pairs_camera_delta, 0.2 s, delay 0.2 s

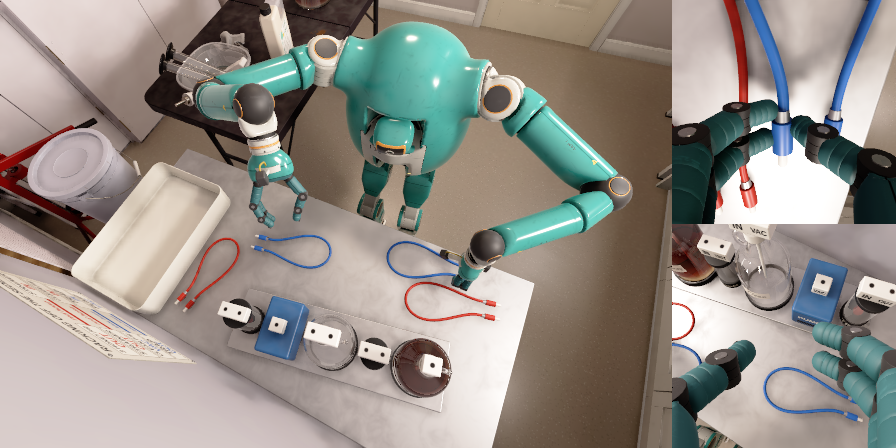R -115 -16 715, 15 87 47, -99 15 4, 40, tips 0 -29 146, 12 28 147, -12 28 147. L 362 151 955, 8 43 90, 40 -84 37, 8, tips 0 12 145, 12 -12 146, -12 -14 147. Base. Camera 1006, -10 -41 -90

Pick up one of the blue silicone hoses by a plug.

R: position x=+0 y=+0 z=+0 grip=+1 thumb thumb_x=+0 thumb_y=+0 thumb_z=+0 index index_x=+0 index_y=+0 index_z=+0 middle middle_x=+0 middle_y=+0 middle_z=+0 | L: position x=-54 y=-28 z=-68 rotation rx=-8.7 ry=-9.0 rz=+0.9 grip=-8 thumb thumb_x=+0 thumb_y=-21 thumb_z=-11 index index_x=+0 index_y=+16 index_z=-7 middle middle_x=+0 middle_y=+18 middle_z=-8
